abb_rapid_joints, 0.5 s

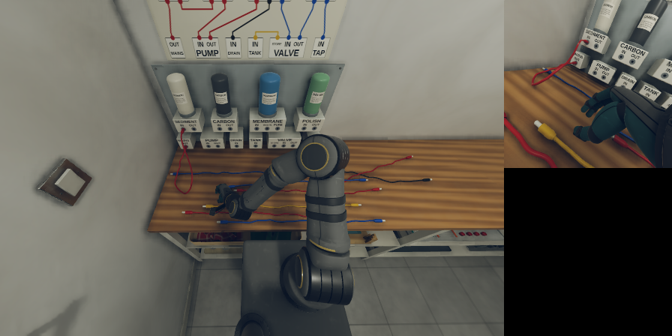R joints 5 43 51 136 28 -50 -12, 370 304 880, 13 45 -88, 97 13 20, 26, tips 12 20 104, 20 58 105, 6 59 105. Torso joints 572. Base. Head 0 52. Camera 15 159 1537, 61 0 -79, 0 -100 0
MoveAbsJ [5.5,42.7,50.8,136.4,27.6,-50.2,-12.1], vmax, fine, tool0;
g_MoveTo 26.1;
Set_thumb [12.5,19.9,104.2];
Set_index [20.0,58.1,105.2];
Set_middle [5.8,59.0,105.4];
Set_torso [571.7];
Set_base [0.0,0.0,0.0];
Set_head [0.0,52.1];

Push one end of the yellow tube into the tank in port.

MoveAbsJ [2.4,47.6,50.1,138.1,27.1,-58.8,-7.6], vmax, fine, tool0;
g_MoveTo 26.2;
Set_thumb [12.4,20.0,104.2];
Set_index [19.9,57.9,105.2];
Set_middle [5.7,58.5,105.4];
Set_base [0.0,-0.1,0.0];
